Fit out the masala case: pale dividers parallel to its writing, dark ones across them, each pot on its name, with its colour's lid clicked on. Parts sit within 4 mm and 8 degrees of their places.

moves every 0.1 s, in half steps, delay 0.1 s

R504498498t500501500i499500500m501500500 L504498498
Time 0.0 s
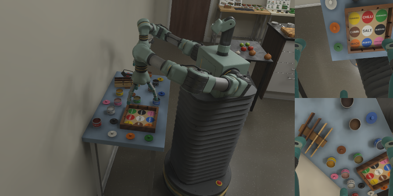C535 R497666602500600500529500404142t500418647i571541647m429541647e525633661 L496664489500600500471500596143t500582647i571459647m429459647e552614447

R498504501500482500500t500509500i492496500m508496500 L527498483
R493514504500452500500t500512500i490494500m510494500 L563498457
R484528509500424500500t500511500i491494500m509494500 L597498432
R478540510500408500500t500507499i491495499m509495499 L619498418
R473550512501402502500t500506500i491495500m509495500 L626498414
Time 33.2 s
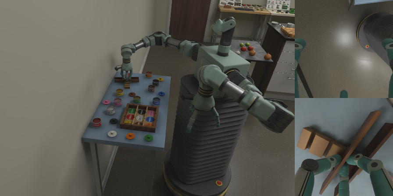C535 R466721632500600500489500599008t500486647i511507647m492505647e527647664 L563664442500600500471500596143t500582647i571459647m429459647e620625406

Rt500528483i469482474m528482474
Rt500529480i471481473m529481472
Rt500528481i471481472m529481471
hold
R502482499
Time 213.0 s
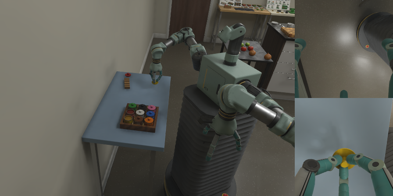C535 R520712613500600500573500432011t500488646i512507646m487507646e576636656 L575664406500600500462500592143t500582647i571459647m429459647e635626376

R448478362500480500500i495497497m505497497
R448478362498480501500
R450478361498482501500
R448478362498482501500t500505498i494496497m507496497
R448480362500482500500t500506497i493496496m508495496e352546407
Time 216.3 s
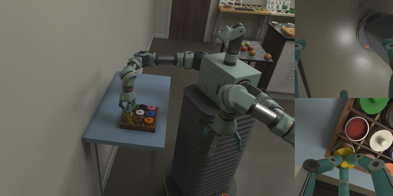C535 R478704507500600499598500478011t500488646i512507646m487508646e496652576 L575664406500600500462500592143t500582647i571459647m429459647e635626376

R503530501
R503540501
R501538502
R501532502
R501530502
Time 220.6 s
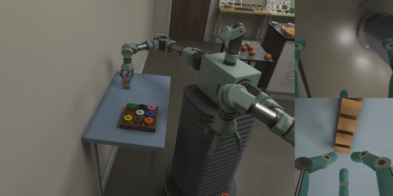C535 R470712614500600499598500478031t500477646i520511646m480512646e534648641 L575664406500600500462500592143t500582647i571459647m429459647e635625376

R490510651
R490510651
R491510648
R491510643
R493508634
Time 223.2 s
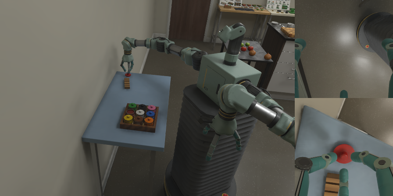C535 R466719662500600500598500478031t500477646i520511646m480512646e533651639 L575664406500600500462500592143t500582647i571459647m429459647e635625376

R504524498
R502512499
hold
hold
hold
Rt500503500i497499500m503498500
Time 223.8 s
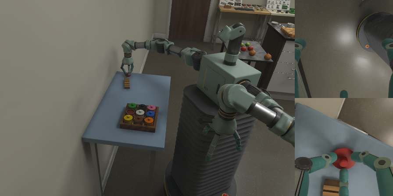C535 R466723662500600500598500478031t500477646i520511646m480512646e532652639 L575664407500600500462500592143t500582647i571459647m429459647e635625376

Rt500507500i493497500m506496500
Rt500507497i491495496m509495496
Rt500502500i498499500m502499500
Rt500503501i498499501m503499501
Rt500501502m501500502
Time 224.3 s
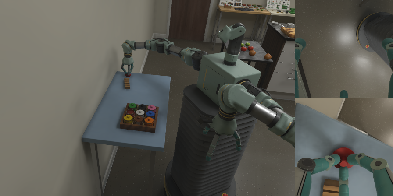C535 R466723662500600500598500478017t500483645i514508645m486508645e532652639 L575664407500600500462500592143t500582647i571459647m429459647e635625376

Rt500503501i497498501m503499501
Rt500511495i486492493m514492493
R504492498t500519489i476486483m524486483
R503474489i478487484m522487484
R506454477t500512493i484491489m516490489
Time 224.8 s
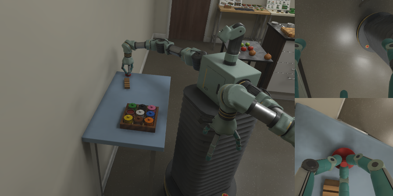C535 R466723662500600500598500478010t500487646i511507646m489507646e532652639 L575664407500600500462500592143t500582647i571459647m429459647e635625376

R509444441500498500500t500510495i487492492m513492492
R513450407t500509496i488493493m512492493
R518460377m512493493
R519470362i489494493m511493493
R520476355t500509496i490494494
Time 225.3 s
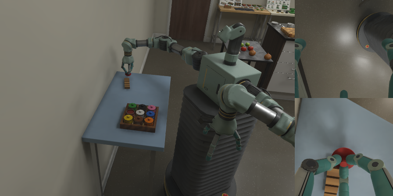C535 R468715648500600500598500479011t500486646i511506646m489507646e538649643 L575664407500600500462500592143t500582647i571459647m429459647e635625376

R519478354t500508496m510494494
R518480352
R518480352
R518478352
R519478354e459502474
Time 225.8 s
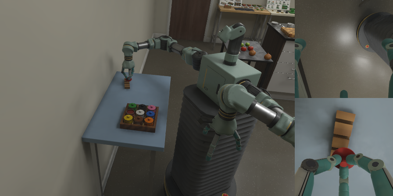C535 R471711619500600501598500479011t500486646i511506646m489507646e538648643 L575664406500600500462500592143t500582647i571459647m429459647e635625376

R520480353e450500466
R519480354
R519480354
R519480354
R519480354
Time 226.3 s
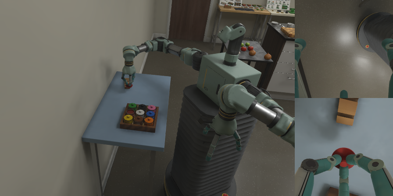C535 R474708591500600501598500479011t500486646i511506646m489507646e529649637 L575664406500600500462500592143t500582647i571459647m429459647e635626377

R519480354
R519480354
R519480354
R519480354
R519480354
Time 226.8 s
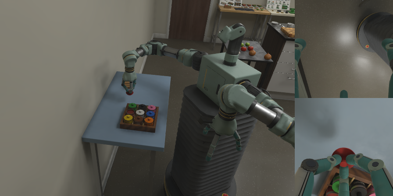C535 R477704562500600500598500479011t500486646i511506646m489507646e516650623 L575664406500600500462500592143t500582647i571459647m429459647e635626377

R519480354
R520480355
R518486361
R518494372t500509495m510493494
R513508398
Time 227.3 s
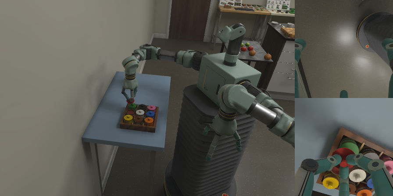C535 R480701534500600500598500479011t500486646i511506646m489507646e503650603 L575664406500600500462500592143t500582647i571459647m429459647e635626376

R511516428
R508518459t500510495i489493494m511492493
Rt500511495i488492493m513491492
Rt500512494i487492492
hold
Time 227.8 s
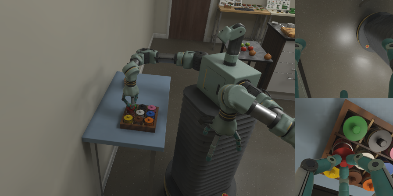C535 R481704522500600500598500479011t500486646i511506646m489507646e499652590 L575664406500600500462500592143t500582647i571459647m429459647e635626377

hold
Ri488493493m512491492
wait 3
R500498504
hold
hold
R502498504
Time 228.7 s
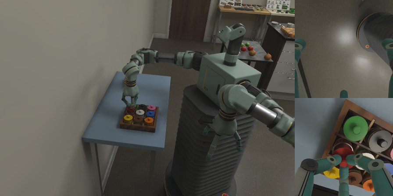C535 R481704522500600500598500479010t500486646i511506645m489507646e499653590 L575664406500600500462500592143t500582647i571459647m429459647e635626377

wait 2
R501514502499500503500
R500528500497500504500
R500538500
R500536500497500504500
R501532502
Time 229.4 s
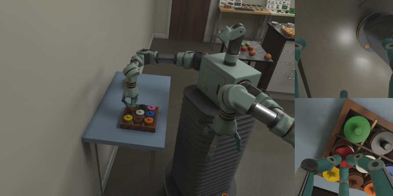C535 R481708522499600500598501479010t500486646i511506645m489506646e499655591 L575664406500600500462500592143t500582647i571459647m429459647e635626377

R501530502
R501526502
R501522502
R501510502t500513493i487491492m513490491
R501498502i486490492m514489491
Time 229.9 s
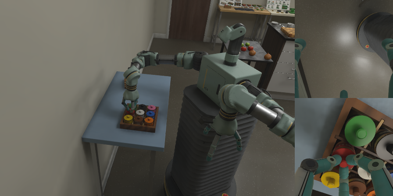C535 R481712522497600498598503479010t500487646i511506645m489506645e500658591 L575664406500600500462500592143t500582647i571459647m429459647e635626376

R502494504t500515493i485490491m516488490
Rt500516492i484489490m517488489
hold
Rt500515492m516488489
Rt500514493i486490491m515489490
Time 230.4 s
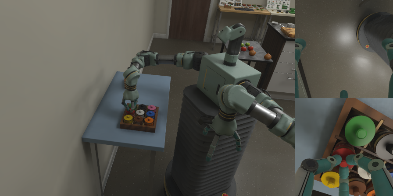C535 R481711522498600499598502479010t500487646i511506645m489506645e499657591 L575664406500600500462500592143t500582647i571459647m429459647e635626376

hold
Rt500513493i487491492m514489491
Rt500510495i490493494m510492493
Rt500503498i497498498m504497498
R501496502t500499500i501500500m499500500
R501494502t500498500i502501500m498501500
R501490502t500497500i502501500m497502500
R504474503t500496500i503502500m497502500
